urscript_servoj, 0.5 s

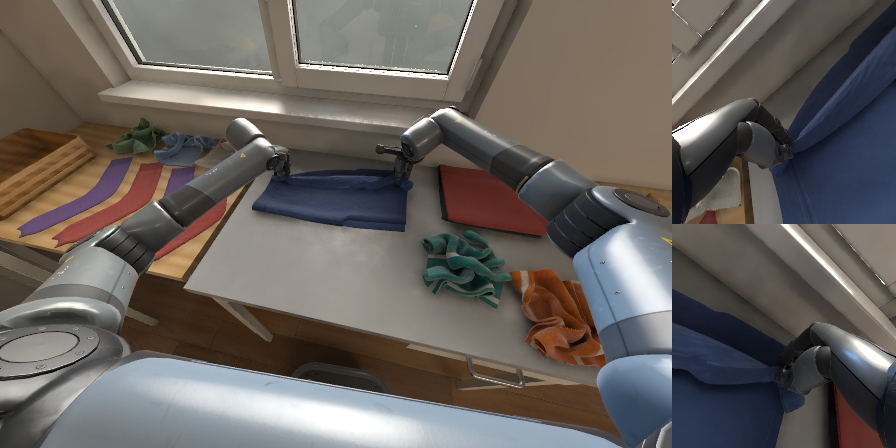R joints 71 39 -65 60 -126 59 -132, 731 -110 811, 0 1 -100, 99 -11 0, 0, tips 16 40 123, 24 55 125, 6 55 125, -13 48 121. L joints 38 50 -36 90 44 -63 30, 687 269 806, 0 0 -100, -99 12 0, 1, tips 17 -40 124, 24 -56 126, 6 -58 125, -13 -49 121. Torso joints 552. Base. Head 8 52. Camera 125 11 1299, 61 9 -79, 14 -99 0
servoj([1.2388, 0.6885, -1.1277, 1.0515, -2.1946, 1.0349, -2.3116]) # right
rq_move(255) # right
set_thumb([0.016, 0.040, 0.123]) # right
set_index([0.024, 0.055, 0.125]) # right
set_middle([0.006, 0.055, 0.125]) # right
set_ring([-0.013, 0.048, 0.121]) # right
servoj([0.6611, 0.8757, -0.6270, 1.5771, 0.7713, -1.0940, 0.5243]) # left
rq_move(253) # left
set_thumb([0.017, -0.040, 0.124]) # left
set_index([0.024, -0.056, 0.126]) # left
set_middle([0.006, -0.058, 0.125]) # left
set_ring([-0.013, -0.049, 0.121]) # left
set_torso([0.552])
set_base([0.000, 0.000, 0.0000])
set_head([0.1414, 0.9075])

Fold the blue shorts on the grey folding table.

servoj([1.2226, 0.6721, -1.1385, 1.0307, -2.2120, 1.0015, -2.3025]) # right
set_thumb([0.023, 0.079, 0.101]) # right
set_index([0.022, 0.029, 0.112]) # right
set_middle([0.006, 0.040, 0.117]) # right
servoj([0.6569, 0.8574, -0.6392, 1.5452, 0.7590, -1.0671, 0.5162]) # left
rq_move(255) # left
set_thumb([0.023, -0.081, 0.099]) # left
set_index([0.022, -0.029, 0.112]) # left
set_middle([0.006, -0.044, 0.118]) # left
set_base([0.000, 0.000, 0.0002])
